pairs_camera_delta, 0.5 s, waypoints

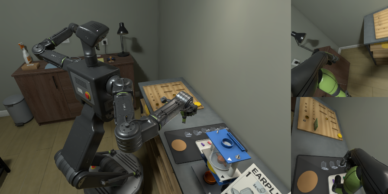R 221 120 911, 13 84 53, 42 -53 74, 16, tips 17 25 106, 17 69 108, 7 44 74, -10 40 66, -22 39 59. L -447 -393 1409, 3 84 55, -67 42 -61, 96, tips 15 12 123, 21 -106 124, 4 -106 125, -13 -107 122, -28 -104 102. Base. Camera 815, -3 -84 -55

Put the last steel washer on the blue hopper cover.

R: position x=-59 y=-24 z=+183 rotation rx=-1.3 ry=-24.1 rz=-12.7 thumb thumb_x=+0 thumb_y=-1 thumb_z=+0 index index_x=+1 index_y=-1 index_z=+0 middle middle_x=+0 middle_y=+0 middle_z=+0 ring ring_x=+0 ring_y=+1 ring_z=-1 little little_x=+0 little_y=+0 little_z=+0 | L: position x=+0 y=+0 z=+0 rotation rx=-0.1 ry=+0.0 rz=+0.0 | base forward=+0 left=+0 turn_left=+0.0
